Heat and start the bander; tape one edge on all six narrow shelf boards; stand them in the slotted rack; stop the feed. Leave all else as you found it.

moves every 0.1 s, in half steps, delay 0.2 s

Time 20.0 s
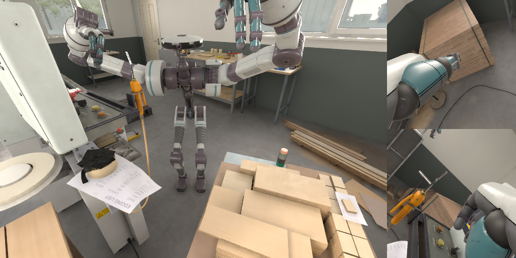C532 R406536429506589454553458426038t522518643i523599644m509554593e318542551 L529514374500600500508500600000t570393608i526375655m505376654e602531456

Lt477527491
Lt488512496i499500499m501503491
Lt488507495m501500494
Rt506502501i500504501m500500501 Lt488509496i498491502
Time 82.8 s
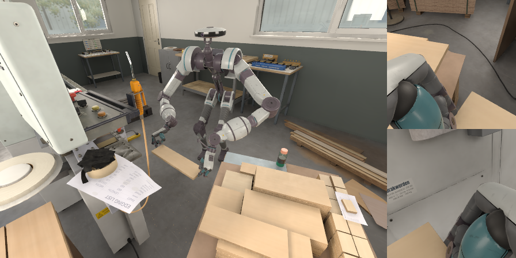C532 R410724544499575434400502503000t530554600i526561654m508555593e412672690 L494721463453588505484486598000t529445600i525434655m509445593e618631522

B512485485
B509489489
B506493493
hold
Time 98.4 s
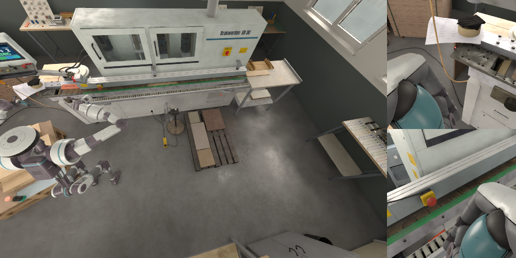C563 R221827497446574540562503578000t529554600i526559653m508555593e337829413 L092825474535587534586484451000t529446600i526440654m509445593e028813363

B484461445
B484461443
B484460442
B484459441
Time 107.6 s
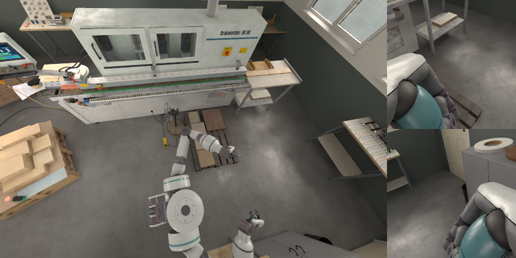C563 R664827217534574558584503446000t529554600i526559653m508555593e597829097 L627825342538587469461485409000t529446600i526440654m509445593e508813397

B533500500
B537500500
B540501500
B543501500
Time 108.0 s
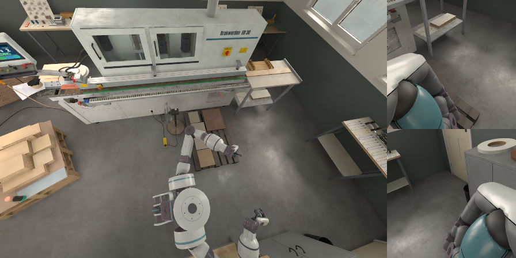C563 R676826219534574558584503446000t529554600i526559653m508555593e611829100 L640824345538587469461485409000t529446600i526440654m509445593e521813400

B546501500
B549500500
B552500500
B555500499
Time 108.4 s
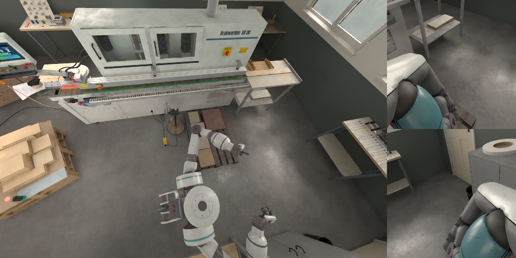C563 R694826223534574558584503446000t529554600i526559653m508555593e629829104 L657825349538587469461485409000t529446600i526440654m509445593e540813404

B558501499
B560501500
B562501500
B565501500
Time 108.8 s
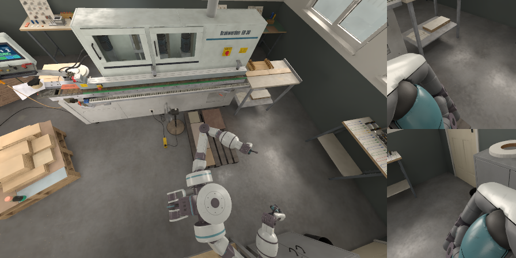C563 R720827228534574558584503446000t529554600i526559653m508555593e652829108 L683825354538587469461485409000t529446600i526440654m509445593e563813409

B567501500
B569501500
B571501500
B572501500
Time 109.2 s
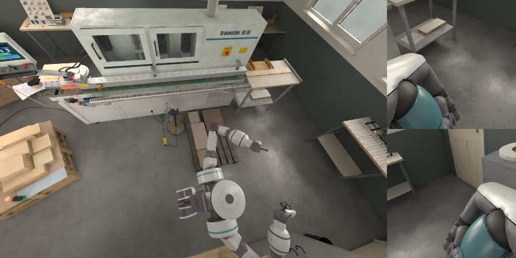C563 R743827233534574558584503446000t529554600i526559653m508555593e679829114 L707825359538587469461485409000t529446600i526440654m509445593e590813414

B574501500
B575501500
B577501500
B578501499
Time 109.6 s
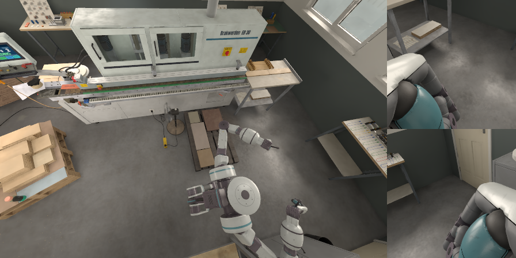C563 R773826239534574558584503446000t529554600i526559653m508555593e709829120 L736824365538587469461485409000t529446600i526440654m509445593e620813421

B579501499
B579501500
B580501500
B580501500
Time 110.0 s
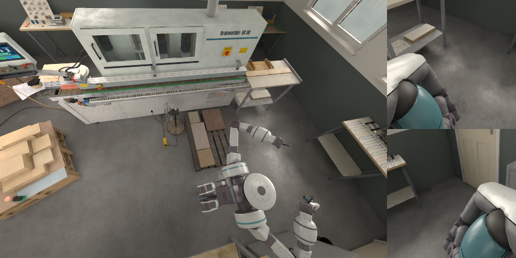C563 R805827246534574557584503446000t529554600i526559653m508555593e741829127 L768825371538587469460485409000t529446600i526440654m509445593e652813427

B581501500
B581501500
B580501500
B580501500
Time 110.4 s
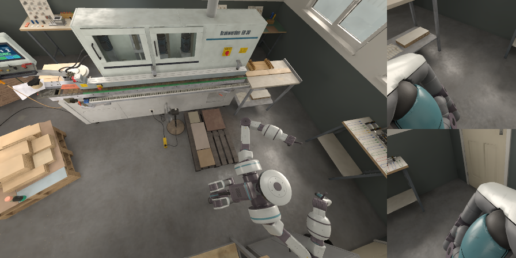C563 R837827253534574557584503446000t529554600i526559653m508555593e773829134 L801825378538587469461485409000t529446600i526440654m509445593e685813434

B579501500
B579500499
B578500499
B577501500
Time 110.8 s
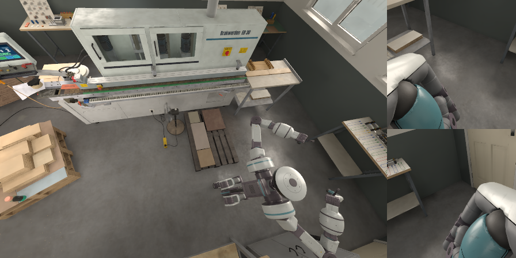C563 R874827260534574557584503446000t529554600i526559653m508555593e805829140 L838825386538587469460485409000t529446600i526440654m509445593e717813441

B576501500
B575501500
B573501500
B572501500
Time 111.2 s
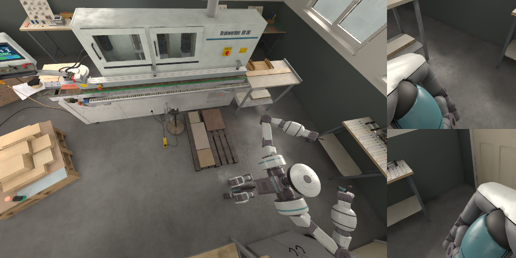C563 R901827265534574557584503446000t529554600i526559653m508555593e836829147 L865825391538587469460485409000t529446600i526440654m509445593e749813447

B570501500
B568501500
B565501500
B563501500
